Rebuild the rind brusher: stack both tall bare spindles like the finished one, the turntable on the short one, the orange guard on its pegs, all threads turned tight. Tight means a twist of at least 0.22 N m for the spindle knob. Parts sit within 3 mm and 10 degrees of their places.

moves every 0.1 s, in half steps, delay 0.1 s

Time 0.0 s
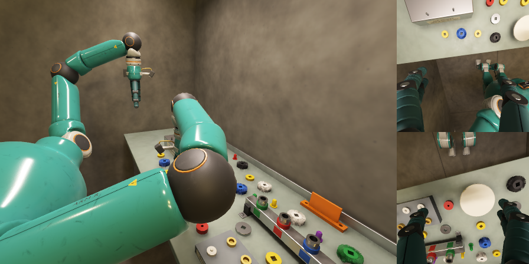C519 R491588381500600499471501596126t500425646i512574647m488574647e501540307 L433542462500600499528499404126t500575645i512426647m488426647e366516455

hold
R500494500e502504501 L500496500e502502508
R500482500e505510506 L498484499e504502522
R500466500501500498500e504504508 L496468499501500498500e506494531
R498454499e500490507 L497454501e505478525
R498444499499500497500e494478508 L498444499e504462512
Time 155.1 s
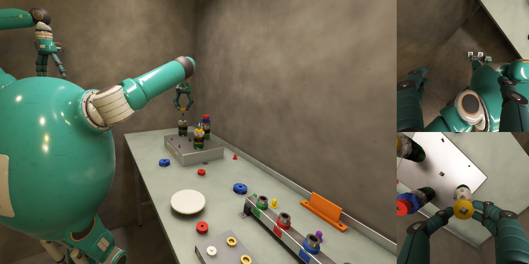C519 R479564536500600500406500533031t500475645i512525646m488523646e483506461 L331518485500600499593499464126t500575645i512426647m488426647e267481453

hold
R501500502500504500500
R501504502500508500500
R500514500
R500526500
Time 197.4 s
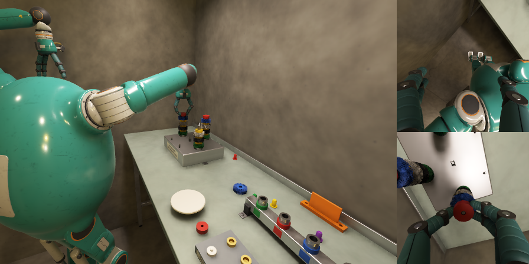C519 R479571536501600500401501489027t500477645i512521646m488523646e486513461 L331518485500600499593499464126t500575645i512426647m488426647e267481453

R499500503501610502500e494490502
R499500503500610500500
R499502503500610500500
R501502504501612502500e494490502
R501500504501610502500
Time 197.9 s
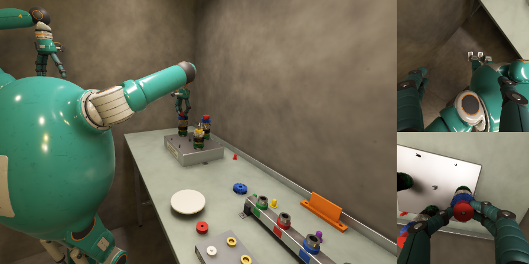C519 R479571536501600499440501580027t500477645i512520646m488522646e485511462 L331518485501600499593499464126t500575645i512426647m488426647e267481453

R501500504500610500500
R502502503500610500500e494488502
R502500503500610500500
R502500503500610500500
R502500503502610499500e494488499
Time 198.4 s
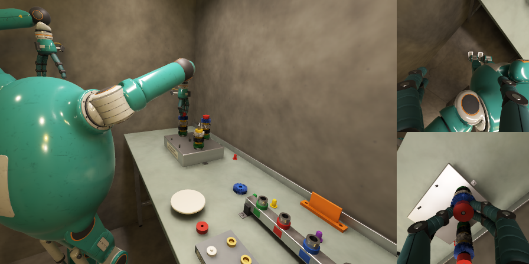C519 R478571536500600499539501592027t500477645i512520646m488522646e484508462 L331518485501600499593499464126t500575645i512426647m488426647e267481453

R504500502502610499500
R503500501500610500500e493488500
R503500501500610500500
R503500501500612500500e492486498
R503500501501610502500t500518493i500489496m500485495
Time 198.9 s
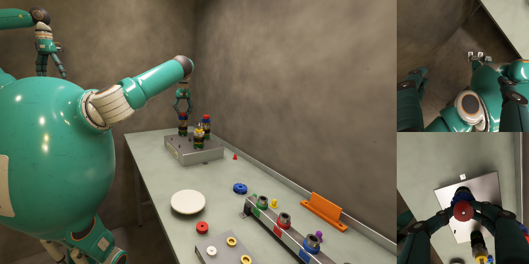C519 R478572536500600499599501513027t500477645i512520646m488522646e482505462 L331518485501600499593499464126t500575645i512426647m488426647e267481453

R503500501500610500500t500520492i500487496m500484495
R502500499500610500500t500518494i500489497m500486496e488484500
R500500500500610500500t500515495i500491498m500488497
R500500500500610500500t500514495i500492498m500489497
R500500500500602500500e489486502
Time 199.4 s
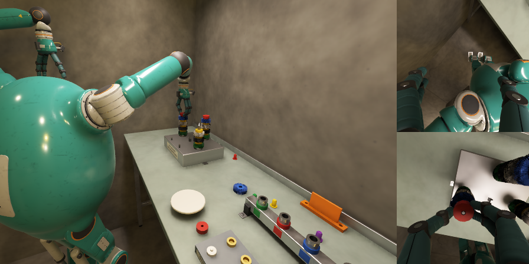C519 R479571536500600500562500421027t500477645i512521646m488523646e479502462 L331518485501600499593499464126t500575645i512426647m488426647e267481453

R500500500500564500500
R499500498500522500500t500513495
Rt500514495i500491497m500488496
Rt500513495i500492497
Rt500511496i500494498m500491497
Rt500504499i500498499m500497499
R498498501t500499500i500501500m500501500
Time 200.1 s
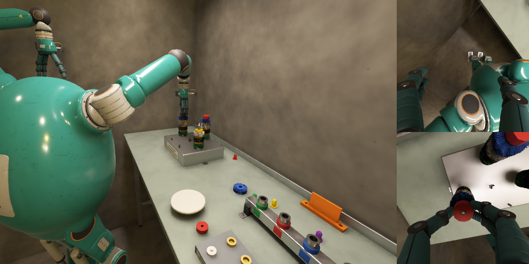C519 R479571536500600500528500404029t500476645i512521646m488523646e478500462 L331518485501600499593499464126t500575645i512426647m488426647e267481453

Rt500498500i500502500m500502500
R498496501500494500500t500497500i500503500m500503500
R500496500500456500500t500496500i500504500m500504500
R500500500500416500500t500494500i500508500m500506500
R502502499500398500500m500504500e509510499
R502502499500396500500i500504500
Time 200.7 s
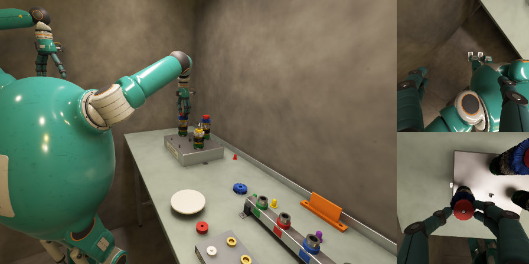C519 R479571536499600500565500424041t500470645i512528646m488529646e479501462 L331518485501600499593499464126t500575645i512426647m488426647e267481453

R500498500502394499500m500501500
R500500500500394500500
R500502500500394500500e506510501
R500502500500394500500
R500500500499394498500
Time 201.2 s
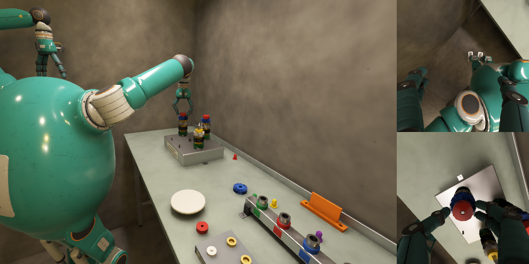C519 R479571536499600500599501513045t500468645i512530646m488530646e482505462 L331518485501600499593499464126t500575645i512426647m488426647e267481453

R502500499502394499500e507510500
R500500500500394500500
R500500500500396500500
R500502500500396500500e506510501
R500500500502394499500
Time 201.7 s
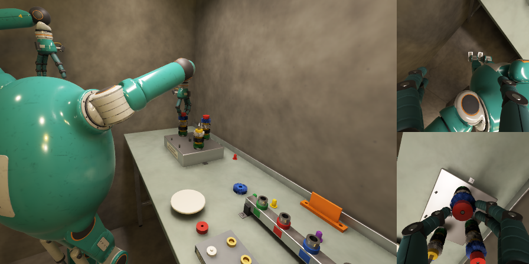C519 R479571536500600499543501590045t500468645i512530646m488530646e483508462 L331518485501600499593499464126t500575645i512426647m488426647e267481453

R500500500502394499500
R500500500499394498500e503508501
R500500500499394498500
R500500500500394500500
R500500500500394500500e503506498
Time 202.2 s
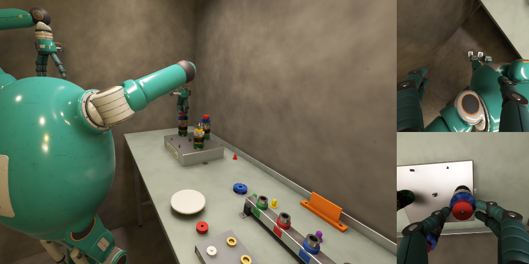C519 R479571536501600500447501585045t500468645i512530646m488530646e485510462 L331518485501600499593499464126t500575645i512426647m488426647e267481453

R500500500500396500500
R500500500500396500500
R500502500499394498500e503510498
R500500500502394499500
R500500500500394500500e503504498
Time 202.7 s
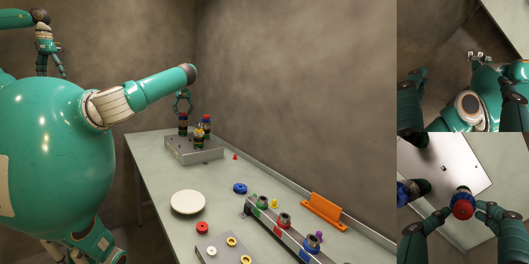C519 R479571536501600500400501501045t500468645i512530646m488530646e486513462 L331518485501600499593499464126t500575645i512426647m488426647e267481453

R502502499500394500500
R498498501500394500500t500504500i500497500m500496500
R500498500502394499500t500511500i500489500m500489500e502506499
R500500500502402499500t500506500i500496500m500496500
R500502500500438500500t500506499i500495499m500495499
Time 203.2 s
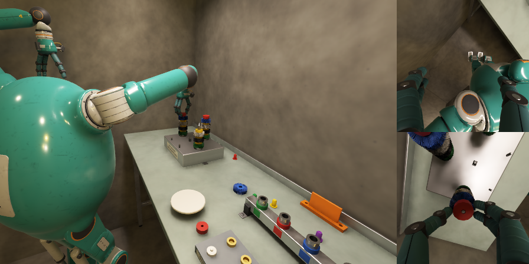C519 R479571536500600501444501417034t500474645i512525646m488525647e487515461 L331518485501600500593499464126t500575645i512426647m488426647e267481453

Rt500513495i500490497m500489497
R500504500t500520492i500485495m500484495
R499502498500506500500t500521492i500485496m500483495
R499502498500542500500i500486496
R497502499500578500500t500523491i500485495m500482494e498490501
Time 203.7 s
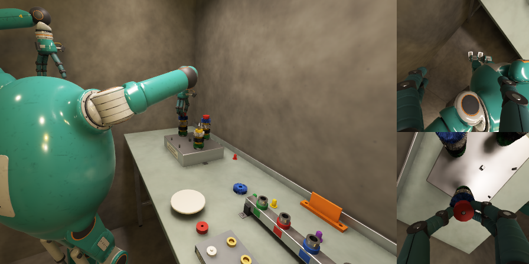C519 R479571536500600501455500411027t500477644i512520645m488522646e487516461 L331518485501600499593499464126t500575645i512426647m488426647e267481453

R498502501500596500500
R498502501500600500500
R498502501500598500500e496490501
R498502501500598500500
R498502501500600500500
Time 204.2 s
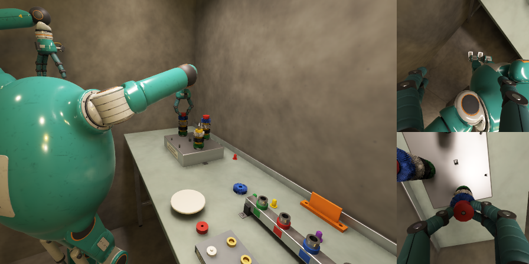C519 R479571536501600500402501479027t500477644i512520645m488522646e487514461 L331518485501600499593499464126t500575645i512426647m488426647e267481453

R499502503500600500500
R499502503501600502500e495490503
R499502503501600502500
R499502503500600500500
R501502504500600500500e492490503
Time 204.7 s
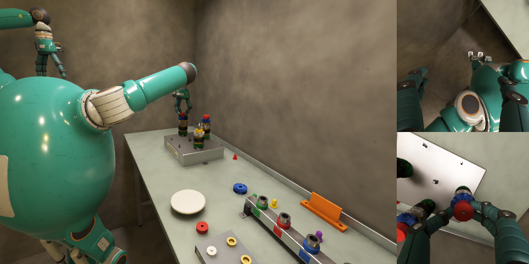C519 R479572535500600500425500566027t500477644i512520645m488522646e486512461 L331518485501600499593499464126t500575645i512426647m488426647e267481453

R501502504500600500500
R501502504500600500500
R502502503501598502500e494490502
R502502503501592502500
R502502503500558500500
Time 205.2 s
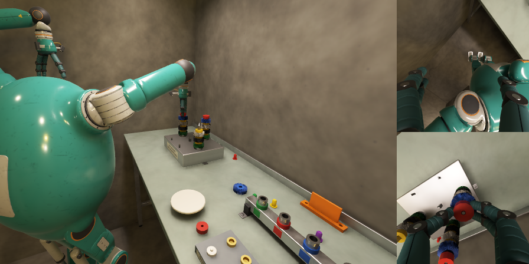C519 R478572536500600499507501600027t500477644i512520645m488522646e484509462 L331518485501600499593499464126t500575645i512426647m488426647e267481453

R502502503500522500500
hold
hold
R501502502502516499500
R500502500502534499500
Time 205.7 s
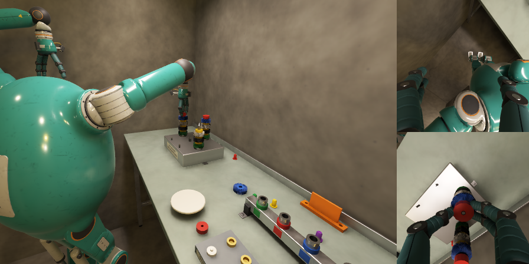C519 R478572536500600499526501597027t500477644i512520645m488522646e484509462 L331518485501600499593499464126t500575645i512426647m488426647e267481453

R500502500500552500500
R501500502498560501500
R501500502500542500500
hold
Rt500521491m500480493
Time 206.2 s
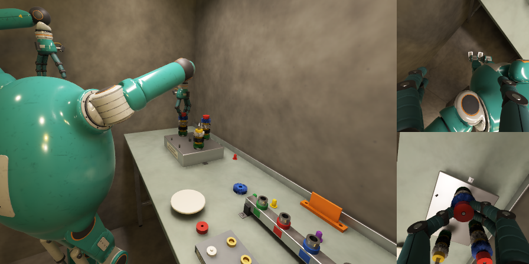C519 R478572536500600500560500580026t500478644i512520645m488523646e484508462 L331518485501600499593499464126t500575645i512426647m488426647e267481453

hold
Rt500516494i500490497m500485495
R502500499t500506498i500497499m500495499
Rt500499500i500501500m500501500
Rt500498500i500502500m500502500
Rt500497500i500503500m500503500
R502500499t500496500i500504500m500504500
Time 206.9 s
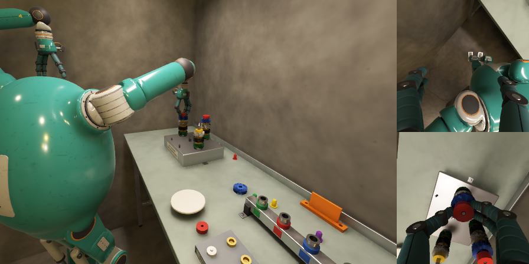C519 R478572536500600500561500579031t500475644i512522645m488525646e484508461 L331518485501600499593499464126t500575645i512426647m488426647e267481453

Rt500493500i500509500m500505500
Rt500494501i500510501
Ri500507501m500503500
R500496500t500495501i500505501m500504500e496492501
R502482496500498500500t500488500i500511500m500512500
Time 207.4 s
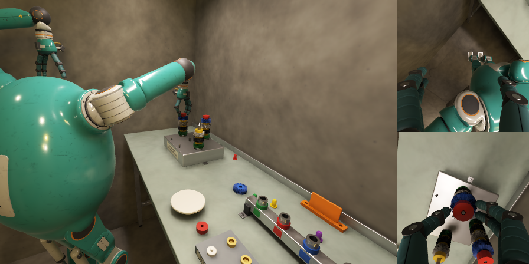C519 R478571536500600500561500579046t500468645i512532646m488531646e484508461 L331518485501600499593499464126t500575645i512426647m488426647e267481453

R507462488500494500500t500488500i500511500m500512500
R513436477500490500500
R520416465500486500500
R530418447500480500500
R539436431498478501500e534464435
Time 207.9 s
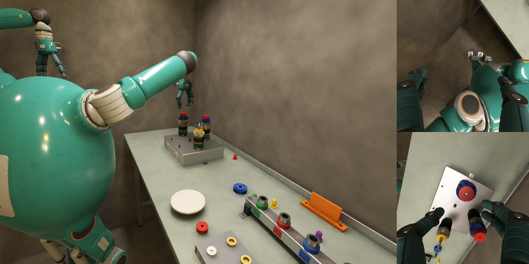C519 R482556530500600500554500584069t500456645i512542646m488542646e486501456 L331518485501600499593499464126t500575645i512426647m488426647e267481453

R549468418498478501500e545474423
R552498411499478498500
R552522411499480498500
R551536414500482500500
R549548418498484501500
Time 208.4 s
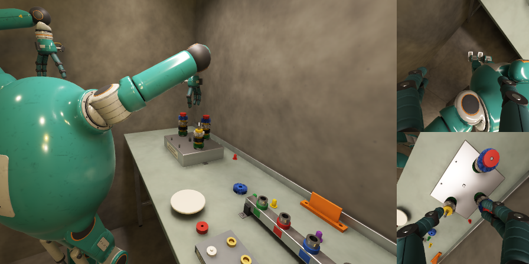C519 R496553507501600500536500593069t500456645i512542646m488543646e499497434 L331518485501600499593499464126t500575645i512426647m488426647e267481453

R547554419498484501500
R548556420500484500500
R548556420500484500500
R547554419500486500500e516518422
R547554419499486498500
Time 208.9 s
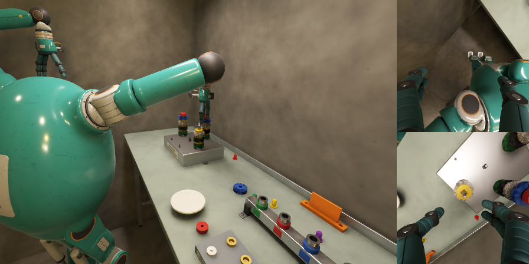C519 R509568485500600500521500598069t500456645i512542646m488543646e509504412 L331518485501600499593499464126t500575645i512426647m488426647e267481453

R547554422499484498500
R547556419498484501500
R549556418500486500500
R547554419500486500500
R547554419500484500500
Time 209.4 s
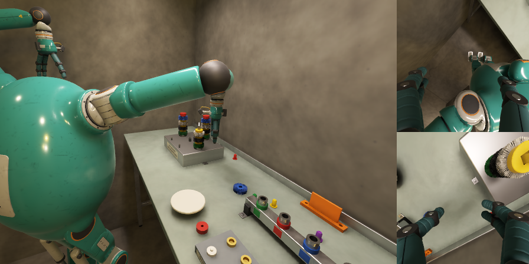C519 R522583462500600500507500600069t500456645i512542646m488543646e510511391 L331518485501600499593499464126t500575645i512426647m488426647e267481453

R548554420499484498500
R548556420499484498500
R547554419500484500500
R545554420500486500500
R547556422499486498500
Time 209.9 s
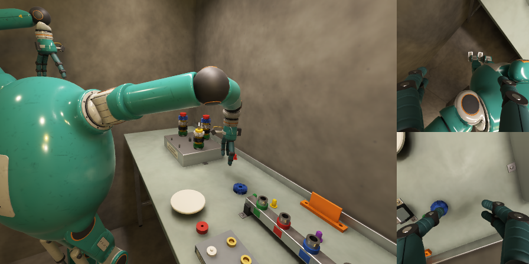C519 R535598440500600500492500600069t500456645i512542646m488543646e508515376 L331518485501600499593499464126t500575645i512426647m488426647e267481453

R545556423499484498500
R542554429500484500500
R531544449500488500500
R517530472
R507514488499498498500
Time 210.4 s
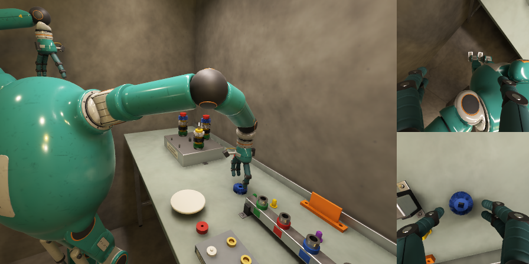C519 R546612423500600500479500598069t500456645i512542646m488543646e506516371 L331518485501600499593499464126t500575645i512426647m488426647e267481453

hold
hold
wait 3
R499500503
hold
hold
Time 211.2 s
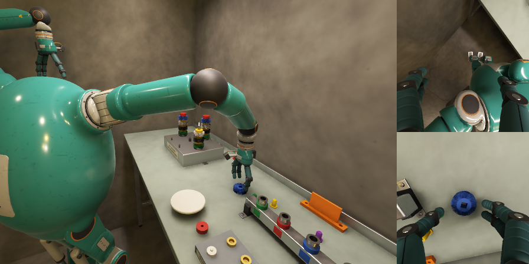C519 R546613422500600500479500598069t500456645i512542646m488543646e506516372 L331518485501600499593499464126t500575645i512426647m488426647e267481453

hold
R500516500501504502500
R499532503501508502500
R501540502
R500538500
